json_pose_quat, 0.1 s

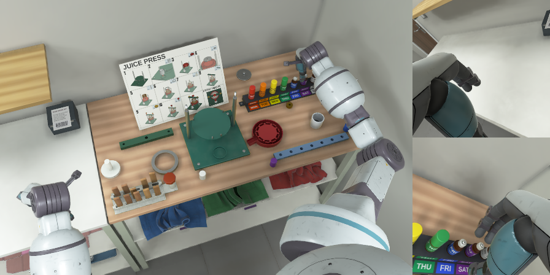R 258 -1020 168, -12 -5 -99, 35 -94 1, 45, tips 21 25 153, 34 91 154, 10 90 155. L 809 -34 290, 0 0 -100, -100 0 0, 119, tips 21 14 152, 30 -130 154, 6 -130 154. Base. Camera 157 163 1406, 23 -48 -84, -91 -42 -1
{"right": {"position": [0.258, -1.020, 0.168], "rotation": [0.016, 0.982, 0.177, -0.062], "gripper": 0.045, "thumb": [0.021, 0.025, 0.153], "index": [0.034, 0.091, 0.154], "middle": [0.010, 0.090, 0.155]}, "left": {"position": [0.809, -0.034, 0.290], "rotation": [0.001, 0.707, -0.707, 0.000], "gripper": 0.119, "thumb": [0.021, 0.014, 0.152], "index": [0.030, -0.130, 0.154], "middle": [0.006, -0.130, 0.154]}, "base": [0.000, 0.000, 0.000]}

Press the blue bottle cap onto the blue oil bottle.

{"right": {"position": [0.206, -0.997, 0.167], "rotation": [0.013, 0.984, 0.169, -0.054], "thumb": [0.021, 0.026, 0.154], "index": [0.034, 0.090, 0.155], "middle": [0.009, 0.090, 0.155]}, "left": {"position": [0.808, -0.034, 0.291], "rotation": [0.000, 0.707, -0.707, 0.000], "thumb": [0.021, 0.013, 0.152]}}
